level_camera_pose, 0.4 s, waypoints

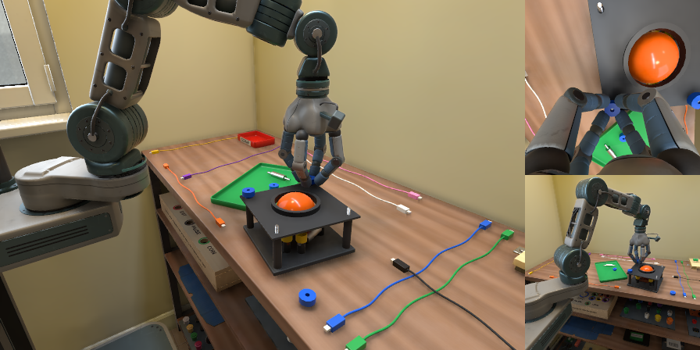R 87 249 585, 0 100 0, -87 0 49, 19, tips 0 -18 156, 18 0 157, 0 19 157, -20 0 156. Base. Camera 345, -1 38 92, 100 3 0
R522562396500600500413500549019t500500500i500500500m500500500r500500500 B500500500

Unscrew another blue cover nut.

R522562396500600500457500590028t500495500i505500500m500505500r495500500
